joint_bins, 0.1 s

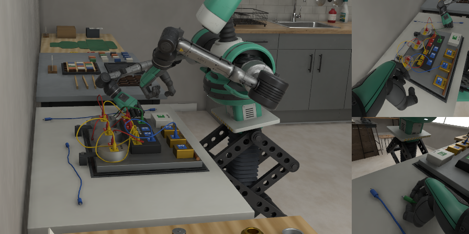R joints 66 61 -70 90 110 -109 -81, 351 -312 -2, -44 -28 -85, -53 85 0, 9, tips 18 29 107, 18 62 108, 7 44 65, -10 43 58, -22 41 52. L joints 91 84 -55 97 119 -100 -10, 401 368 261, -42 -13 -90, -73 63 25, 12, tips 17 -28 106, 18 -66 107, 7 -44 74, -10 -40 66, -21 -39 60. Torso joints 195. Base. Camera 763 1915 680, -24 -93 -29, -97 24 4

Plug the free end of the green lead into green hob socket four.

128 128 128 128 128 128 128 23 128 128 128 128 128 128 128 128 129 128 128 129 128 128 128 128 128 128 128 128 128 128 31 128 128 128 128 128 128 128 128 128 128 128 128 128 128 128 128 128 128 128
